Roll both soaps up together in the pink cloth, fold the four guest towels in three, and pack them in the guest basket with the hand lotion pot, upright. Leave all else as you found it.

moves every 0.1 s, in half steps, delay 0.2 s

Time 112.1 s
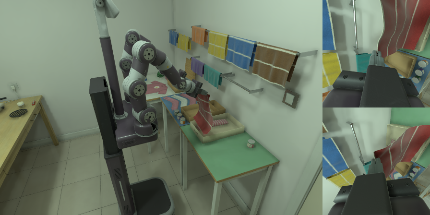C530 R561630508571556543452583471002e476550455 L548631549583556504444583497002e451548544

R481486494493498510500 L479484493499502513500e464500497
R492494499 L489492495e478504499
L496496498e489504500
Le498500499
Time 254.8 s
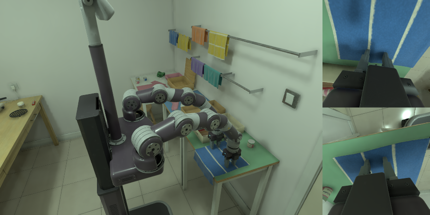C530 R595732453500600500405500470038e550627430 L583731497500600500404500471039e532626491

hold
L496502500497500501503
hold
L498504499500500500500
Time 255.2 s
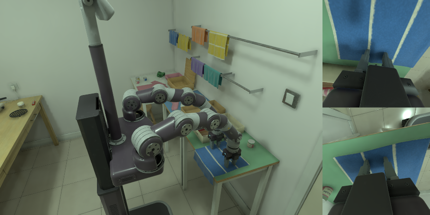C530 R595732453500600500405500470041e550627430 L583731497500600500404500471041e532626491

hold
hold
hold
hold
L496502500
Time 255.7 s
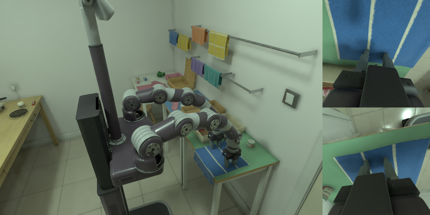C530 R595732453500600500405500470041e550627430 L583731497500600500404500471042e532626491

R498504499500500500494 L496502500499500502494
hold
R498504499501500498496 L498502499500500500495
hold
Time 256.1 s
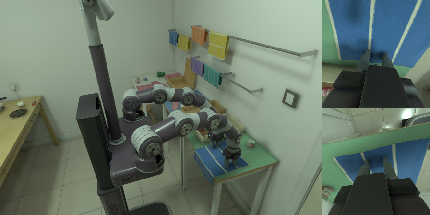C530 R595732453500600500405500470036e550627430 L583731497500600500404500471036e532626491

hold
hold
hold
hold
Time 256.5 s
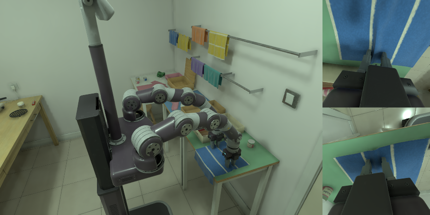C530 R595732453500600500405500470032e550627430 L583731497500600500404500471031e532626491

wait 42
R498504499500500500494 L496502498499500502494
hold
L497502501500500500496
R498504499501500498495
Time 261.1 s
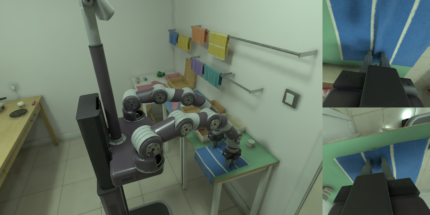C530 R595732453500600500405500470026e550627430 L583731497500600500404500471025e532627491

hold
hold
hold
hold
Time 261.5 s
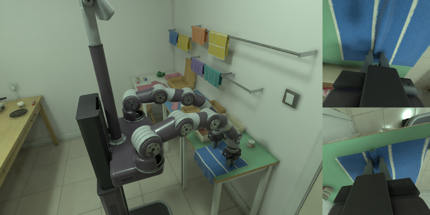C530 R595732453500600500405500470021e550627430 L583731497500600500404500471021e532626491

hold
hold
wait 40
R498504499500500500494 L496502498500500500494
hold
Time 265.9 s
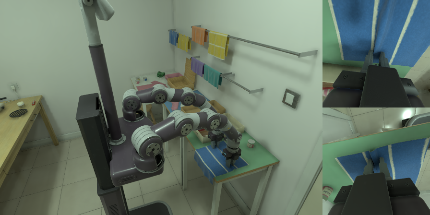C530 R595732453500600500405500470021e550627430 L583731497500600500404500471021e532626491

R498504499500500500495 L497502501499500502494
hold
L496502500500500500497
L496502500500500500495
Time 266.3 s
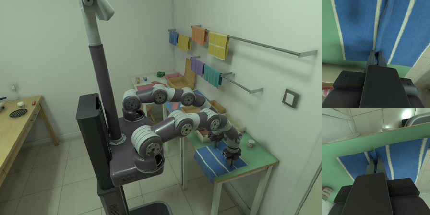C530 R595732453500600500405500470010e550627430 L583731497500600500404500471011e532627491

L496502498500500500503
hold
hold
hold
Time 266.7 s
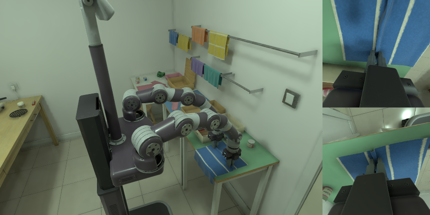C530 R595732453500600500405500470010e550627430 L583731497500600500404500471010e532626491

R498504499501500498497 L497502501500500500497
hold
L497502501499500502497
R496504498500500500497
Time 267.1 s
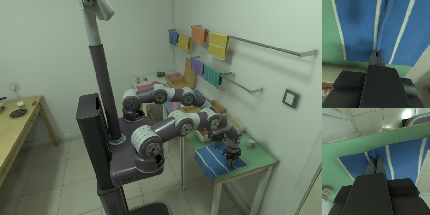C530 R595732453501600500405501470009e550626430 L583731497500600500404500471005e532626491

hold
hold
hold
L496502498500500500504
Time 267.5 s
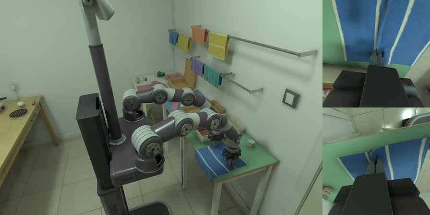C530 R595732453501600500405501470008e550626430 L583731497500600500404500471002e532627491

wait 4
R498498499501504503500 L496496500500502500500
R496492498 L496488500
R496480498500504500500 L496476498
R496470498 L495468498
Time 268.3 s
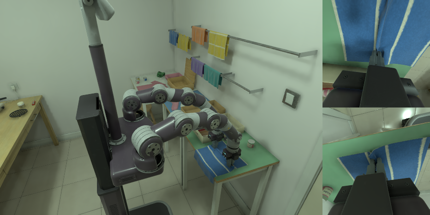C530 R595732454500600500404500471008e550627430 L583731497500600500404500471002e532626491

R496466500500500500500 L495466498
R496468500500498500500 L492466499
R498470499 L494468499
R496470498500498500500 L495466498500498500500
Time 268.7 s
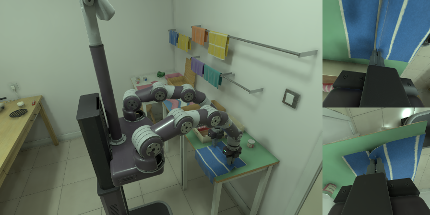C530 R595726454500600501404500472008e550620430 L582725496500600500404500471002e532618491

R495462498500496500500 L491460496500496500500
R492454499497494501500 L485452494500494500500
R490450498496492500500 L479448493498492499500
R490450498496490498500 L475444493497490501500
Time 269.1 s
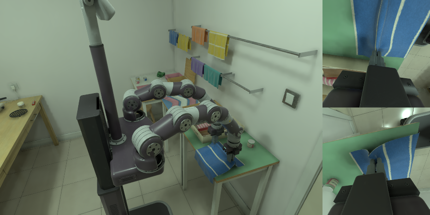C530 R594719453500600500405500470008e549612430 L581717496501600500405500470002e531609491

R487450499496488498500 L473444492497488501500
R487450499496488498500 L472446490496488500500
R489450500496486500500 L470448489496486500500
R489450500496486500500 L467448490496486500500
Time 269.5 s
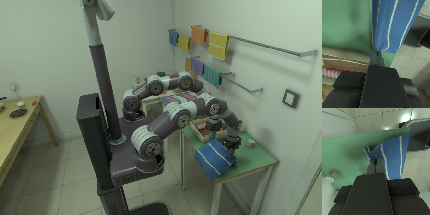C530 R593710453501600498407500464008e547605430 L577707495501600498407500463002e528600490

R489450500496486498500 L470448489496484498500
R489450500496484498500 L470448489496484498500
R492450499496484498500 L469448486496484500500
R494450499496484498500 L472448485496482500500
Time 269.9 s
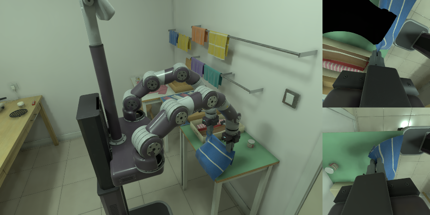C530 R591700453502600496411500454008e544596430 L571696492503600496411501454002e522587490

R495450498496482498500 L473448482496482498500
R497448497495480498500 L472450479496480498500
R496450494495480498500 L473450477496480498500
R497452492497480497500 L475452474496480498500
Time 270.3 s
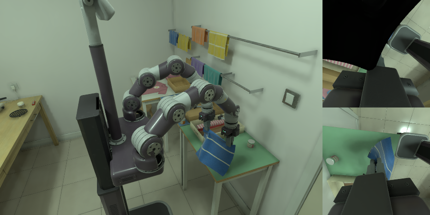C530 R590688453505600493419500442008e539586429 L564684489506600493419501441002e513574488

R499452493497478497500 L474452469496478498500
R503452493495478496500 L474452469496476498500
R504454495495476498500 L477454468495476498500
R504456495496476498500 L481456468495476496500
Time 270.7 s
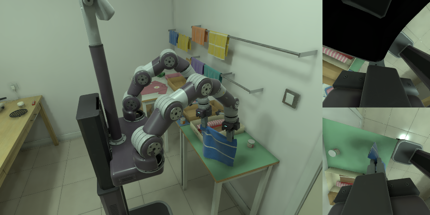C530 R590679452508599492428501431007e537581427 L559676484508599492428501431002e507568486

R510458498497474497500 L486458468497474497500
R512460499498474495500 L488460467497474497500
R513462501498474495500 L490464467496474498500
R512466503497474497500 L492466468497472497500
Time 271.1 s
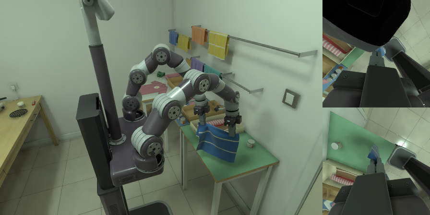C530 R592669451513599492444500417007e533575425 L555665476514599492444501417002e497559482

R513468506497472497500 L493468466499472497500
R511472505497474497500 L493470466499474497500
R507478503500476496497 L494476469499476497500
R505482502500480496500 L496484474499480497500
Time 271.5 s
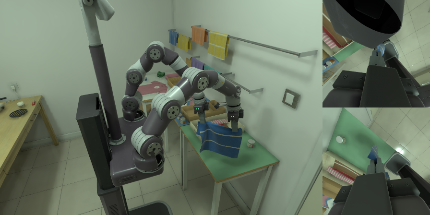C530 R595662452517598493462500408007e532573424 L554658469518598493462501407002e491556478

R504488502499484497497 L495490481498484499500
R503492503498488499500 L498492486498488499500
hold
R500498500500498500504
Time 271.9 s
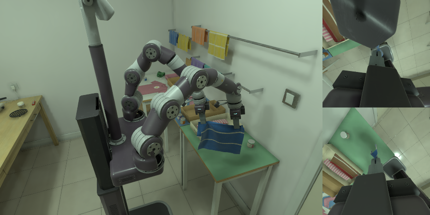C530 R596659453520598495474500403002e531572424 L554655465520598495474500403002e489555477

hold
hold
L496498498
hold
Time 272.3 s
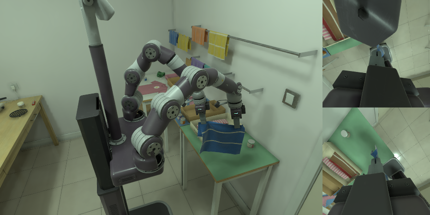C530 R597659453519598495477500403002e532572424 L554655464520598495477500403002e489555476

hold
hold
hold
hold
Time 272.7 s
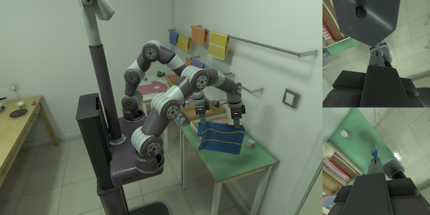C530 R597659453519598495476500403002e532572424 L554655464520598495477500403002e489555476

hold
hold
hold
B504500507
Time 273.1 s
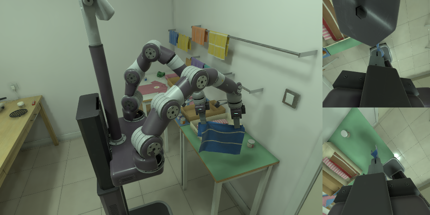C530 R597659453519598495476500403002e532572424 L554655464520598495477500403002e489555476

B510501519
B518503533
R503502503 B526504547
B532505558
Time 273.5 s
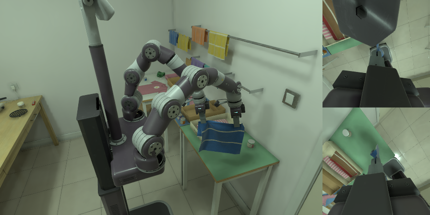C530 R598658459520598496480500402002e536572430 L555655468521598496480500402002e491555480

B537506567
B539507572
B541508575
B540508574
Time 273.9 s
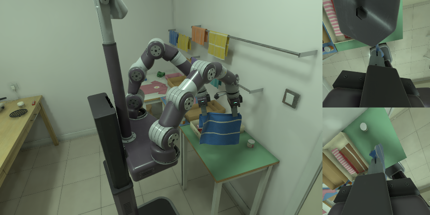C530 R604659486520598499495500400002e545572446 L560655489521598499495500400002e494555489

B538507570
B533505562
B528504551
B522503539
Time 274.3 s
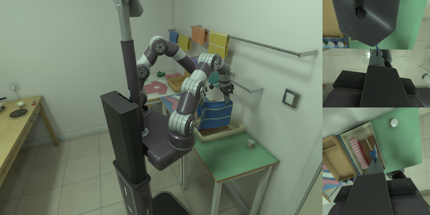C530 R604659527520598503517500401002e555572474 L560655519520598503517500401002e495555505

B514502526
hold
hold
hold
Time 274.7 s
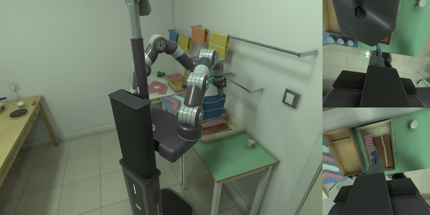C530 R599659549519598505529500404002e558572490 L557655537520598506529500404002e495555514

hold
hold
hold
hold
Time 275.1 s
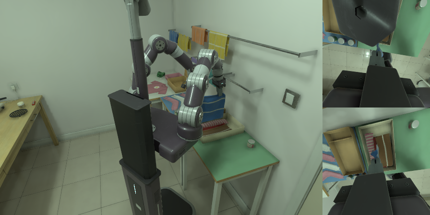C530 R599658548519598506529500404002e558572490 L557655535520598506529500404002e495555514

hold
hold
hold
hold
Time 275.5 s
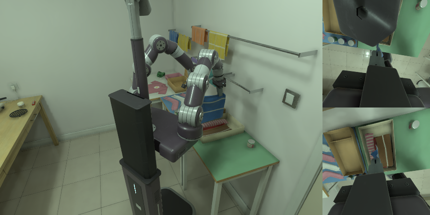C530 R599659549519598506529500404002e558572490 L557655536520598506529500404002e495555514

hold
hold
hold
hold
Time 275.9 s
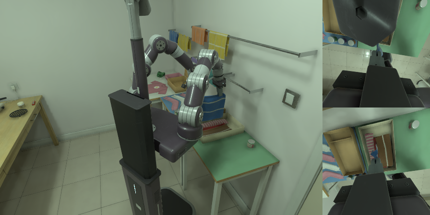C530 R599659549519598506529500404002e558572490 L557655536520598506529500404002e495555514

hold
hold
hold
hold
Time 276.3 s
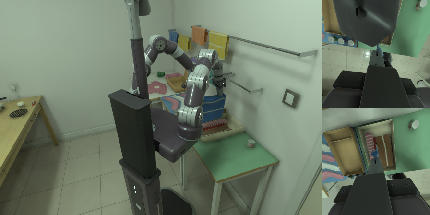C530 R599659549519598506529500404002e558572490 L557655536520598506529500404002e495555514

hold
hold
hold
hold
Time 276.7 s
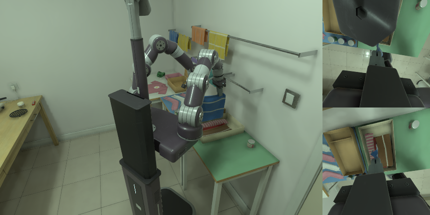C530 R599659549519598506529500404002e558572490 L557655536520598506529500404002e495555514

hold
hold
hold
hold
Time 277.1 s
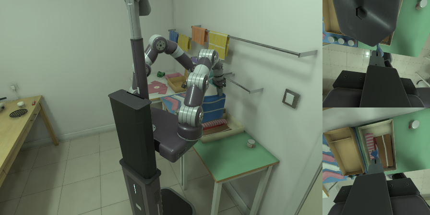C530 R599659549519598506529500404002e558572490 L557655536520598506529500404002e495555514

hold
hold
hold
hold
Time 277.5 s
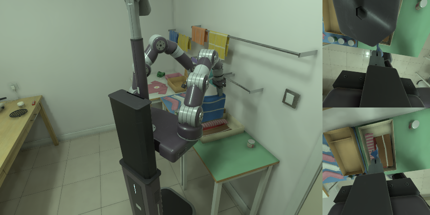C530 R599659549519598506529500404002e558572490 L557655536520598506529500404002e495555514

hold
hold
hold
hold
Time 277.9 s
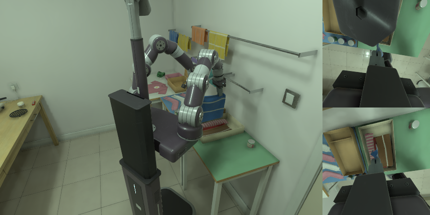C530 R599659549519598506529500404002e558572490 L557655536520598506529500404002e495555514

hold
hold
R504498502500502500500 L503500503500502500500
R510500502 L508500506
R515502505501504498500 L515500511500504500500
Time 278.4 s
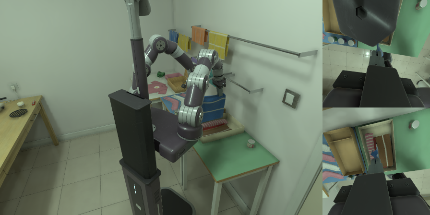C530 R600659549519598505528500404002e558572490 L558655536520598506528500404002e495555514

R518500508 L518502514500506500500
R520502509501504498500 L517504516500506500500
R520504509501506498500 L518506514
R519508506500506500500 L518508514501504498500
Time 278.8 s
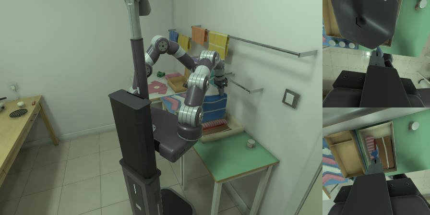C530 R603659550520598505526500403002e560574492 L561656539520598505525500403002e498556516

R517510505502504501500 L516512514500504500500
R515514505 L515514511500504500500
R513518506500502500500 L512518507
R507522503 L507524505502502501500
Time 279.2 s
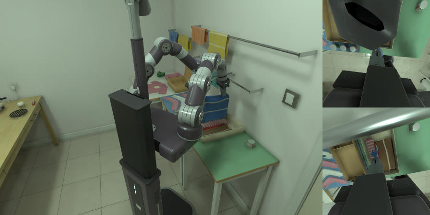C530 R608662552519598505522500403002e563579494 L565659543519598504522500402002e503560519

R504526502 L505526502
R502528501502500501500 L502526501499500502500
R502528501501500503500 L500526500
R500526500 L500528500499500502500
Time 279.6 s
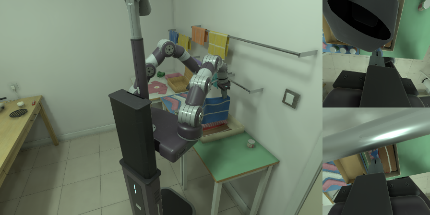C530 R609668553519598504521500402002e565583496 L567664543518598504521500402002e507563521

R500526500499500502500 L501528498
R500528496499500502500 L500528496501500503500
R501528492499500502500 L501528494
R502526486501500503500 L501526487499500502500
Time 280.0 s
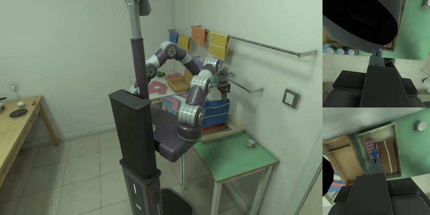C530 R610674553517598504521500402002e566586497 L567670544517598504521500402002e509566522

R504524482500500504500 L502524481499500502500
R504522480 L503522479499500502500
R504524480499500502500 L505524478499500502500
R505522478499500502500 L504524480499500502500
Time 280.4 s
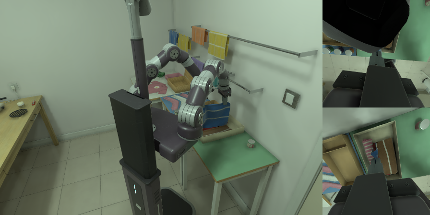C530 R611680550515599504521500402002e569589497 L568677540515599503521500402002e514570521

R505522478 L504522480499500502500
R505520478499500502500 L503522477499500502500
R505520478 L503520477499500502500
R506520476499500502500 L503520477499500502500
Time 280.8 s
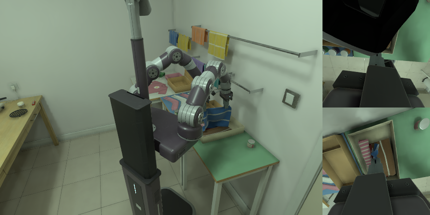C530 R612685545513599503521500402002e571590496 L570682536513599503521500402002e517573520

R506518476 L506520476
R505518478499500502500 L506520476499500502500
R505518478 L505520478
R505518478499500502500 L505520478499500502500
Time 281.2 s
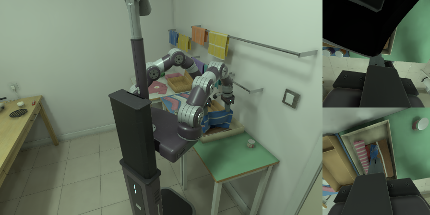C530 R614689541512599503521500402002e572590495 L571686532512599503521500402002e520576518

R505518478 L503520477
R505518478499498502500 L504520476499498502500
R506516476 L504520476
R506514476 L506520476
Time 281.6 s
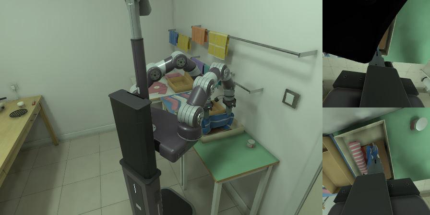C530 R615694536510599502522500402002e575592493 L573692527510599502522500402002e524580515

R505514478 L505520478500500500500
R505516478499498502500 L503520477501500503500
R504516480 L503518477
R504514482 L503518479
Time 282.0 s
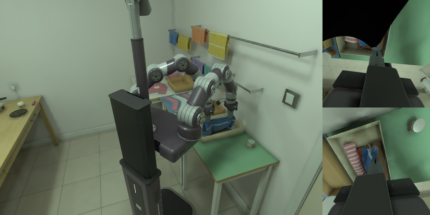C530 R617698531509600502523500403002e577593492 L574696522509600502522500403002e527584513

R503510484500500500500 L501516483
R503508488 L501512487497498501500
R501506492 L500508491
R500502496500500500500 L499504497500500500500
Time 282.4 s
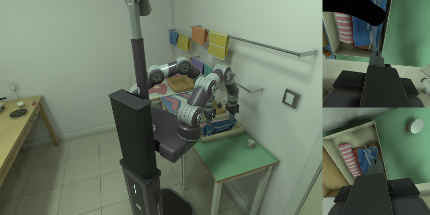C530 R618701528508600502523500403002e579594491 L576700518508600502523500403002e529587511

hold
hold
hold
hold
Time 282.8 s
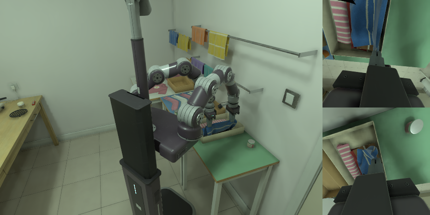C530 R618702527508600502523500403002e579595491 L576701518508600502523500403002e529588511

R497496501
R497496503 L496498500
hold
hold
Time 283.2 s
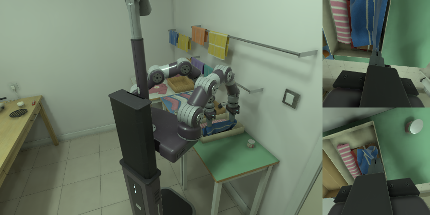C530 R618701528508600502523500403002e579595491 L576701518508600502523500403002e529588511

hold
R498494505 L496494505
R496486509 L493488510
R493480516501500498500 L491480516
R491474520 L489474519499498502500
